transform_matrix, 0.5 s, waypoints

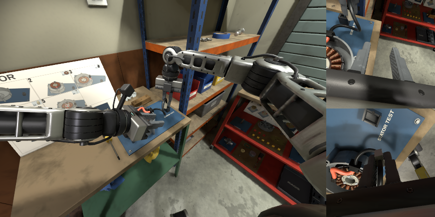R 525 -141 103, -8 11 -99, -46 -88 -7, 15. L 384 -63 145, 37 -76 -53, -90 -44 0, 36. Base. Head -14 40. Camera 122 -21 421, 74 -19 -65, -25 -97 0
right matrix: 0.884 -0.461 -0.078 0.525 -0.452 -0.885 0.114 -0.141 -0.122 -0.065 -0.990 0.103; gripper: 0.015
left matrix: 0.235 -0.897 0.375 0.384 -0.472 -0.442 -0.762 -0.063 0.849 0.002 -0.528 0.145; gripper: 0.036
base: 0.000 0.000 0.000
head: -0.250 0.701

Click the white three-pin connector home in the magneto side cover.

right matrix: 0.981 0.196 -0.009 0.560 0.196 -0.981 -0.003 -0.154 -0.009 0.001 -1.000 0.099; gripper: 0.000
left matrix: 0.237 -0.897 0.374 0.384 -0.472 -0.442 -0.762 -0.063 0.849 0.004 -0.528 0.146
